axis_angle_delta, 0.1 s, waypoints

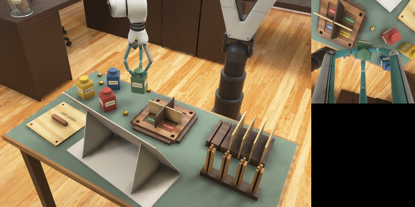R 300 -364 979, 0 0 -100, -22 -98 0, 36, tips 0 -23 198, 22 12 199, -21 12 199. Base. Camera 1285 149 1691, -71 -32 -62, -41 91 0

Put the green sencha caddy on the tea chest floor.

position: 8.1 8.9 4.5; rotation: 0.01 0.01 -1.00 14.3; gripper: 2.1; thumb: 0.0 1.3 -0.4; index: -2.0 -1.0 -0.7; middle: 2.0 -1.1 -0.7
base: 0.1 -0.1 0.0
